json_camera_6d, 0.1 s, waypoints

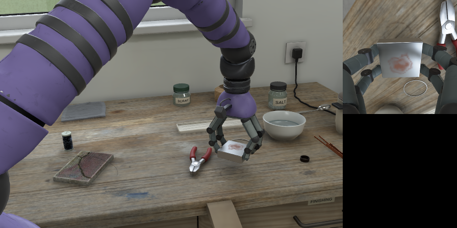R 155 83 878, 4 93 38, -83 -18 53, 57, tips 18 -36 146, 18 37 146, -18 37 146, -18 -36 146. Camera 474, -4 -93 -38
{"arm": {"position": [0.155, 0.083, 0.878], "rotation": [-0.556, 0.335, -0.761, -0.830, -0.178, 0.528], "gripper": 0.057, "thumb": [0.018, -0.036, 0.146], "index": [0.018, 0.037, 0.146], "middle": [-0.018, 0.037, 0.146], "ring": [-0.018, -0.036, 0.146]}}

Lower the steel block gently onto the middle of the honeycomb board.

{"arm": {"position": [0.126, 0.081, 0.879], "rotation": [-0.555, 0.336, -0.761, -0.830, -0.178, 0.528], "gripper": 0.042, "thumb": [0.018, -0.001, 0.133], "index": [0.018, -0.015, 0.122], "middle": [-0.018, -0.015, 0.122], "ring": [-0.018, 0.015, 0.122]}}
